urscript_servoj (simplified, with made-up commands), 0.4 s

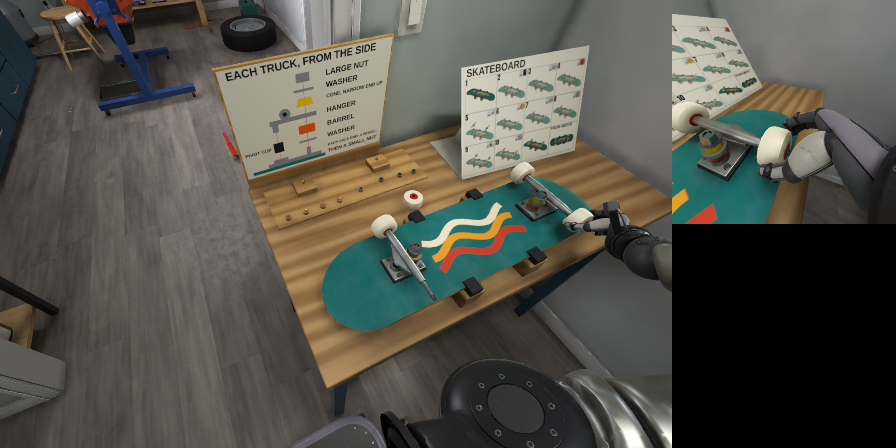R joints 63 117 75 83 -17 5 11, 273 -704 106, 74 -1 -68, -2 -100 0, 48, tips 12 9 105, 20 69 105, 5 69 105, -8 36 47. Torso joints 789. Base. Head -25 52. Camera 118 -35 635, 56 -26 -79, -42 -91 0
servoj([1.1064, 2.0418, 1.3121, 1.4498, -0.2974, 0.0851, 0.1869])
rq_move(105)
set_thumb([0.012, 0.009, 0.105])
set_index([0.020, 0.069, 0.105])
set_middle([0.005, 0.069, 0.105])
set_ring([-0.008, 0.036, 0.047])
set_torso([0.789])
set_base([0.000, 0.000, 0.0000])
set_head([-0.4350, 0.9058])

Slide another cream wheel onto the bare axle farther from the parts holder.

servoj([1.0994, 2.0400, 1.3166, 1.4528, -0.2949, 0.0898, 0.1874])
rq_move(152)
set_thumb([0.013, 0.017, 0.104])
set_index([0.019, 0.065, 0.105])
set_middle([0.005, 0.065, 0.105])
